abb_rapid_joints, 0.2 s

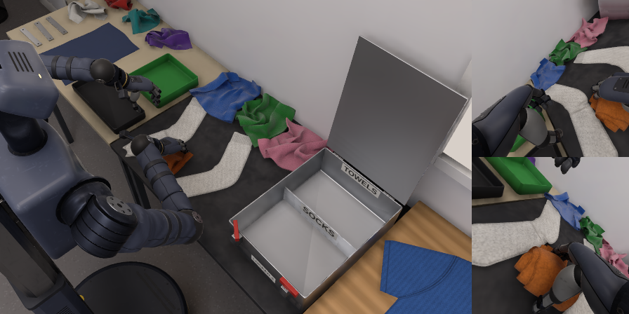R joints 35 0 -77 89 0 -80 65, 435 135 816, 1 0 -100, 97 25 1, 96, tips 15 -11 123, 21 104 124, 4 105 125, -12 105 122, -28 103 103. L joints 35 70 -49 126 44 -62 45, 468 269 964, 0 0 -100, -98 19 0, 50, tips 15 -14 124, 21 -79 125, 4 -79 125, -12 -80 121, -28 -82 109. Torso joints 763. Base. Camera -26 -738 2062, 41 46 -79, 73 -68 -1
T_ROB_R: MoveAbsJ [34.6,0.2,-76.8,88.6,0.1,-79.6,65.2], vmax, fine, tool0;
T_ROB_R: g_MoveTo 96.0;
T_ROB_R: Set_thumb [15.0,-10.6,123.5];
T_ROB_R: Set_index [20.7,104.2,124.4];
T_ROB_R: Set_middle [4.1,104.7,125.1];
T_ROB_R: Set_ring [-12.5,104.5,122.0];
T_ROB_R: Set_little [-27.7,103.1,102.8];
T_ROB_L: MoveAbsJ [34.8,69.6,-48.9,126.3,44.0,-62.4,45.2], vmax, fine, tool0;
T_ROB_L: g_MoveTo 49.9;
T_ROB_L: Set_thumb [15.0,-14.4,124.1];
T_ROB_L: Set_index [20.9,-79.3,125.4];
T_ROB_L: Set_middle [3.8,-79.3,125.1];
T_ROB_L: Set_ring [-12.5,-79.9,121.4];
T_ROB_L: Set_little [-27.7,-81.6,108.9];
Set_torso [762.9];
Set_base [0.0,0.0,0.0];

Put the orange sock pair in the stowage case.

T_ROB_R: MoveAbsJ [34.6,0.2,-76.8,88.5,0.3,-79.6,65.1], vmax, fine, tool0;
T_ROB_R: g_MoveTo 74.9;
T_ROB_R: Set_thumb [15.0,4.4,124.5];
T_ROB_R: Set_index [20.7,89.2,125.3];
T_ROB_R: Set_middle [4.1,91.7,125.0];
T_ROB_R: Set_ring [-12.5,93.5,122.0];
T_ROB_R: Set_little [-27.7,96.1,106.8];
T_ROB_L: MoveAbsJ [34.9,69.6,-48.9,126.2,44.1,-62.4,45.1], vmax, fine, tool0;
T_ROB_L: g_MoveTo 49.5;
T_ROB_L: Set_thumb [14.7,-14.9,123.9];
T_ROB_L: Set_index [20.9,-79.7,125.2];
T_ROB_L: Set_middle [3.9,-79.3,125.1];
T_ROB_L: Set_ring [-12.3,-79.2,121.3];
T_ROB_L: Set_little [-27.6,-81.6,108.9];
Set_base [0.0,0.1,0.0];
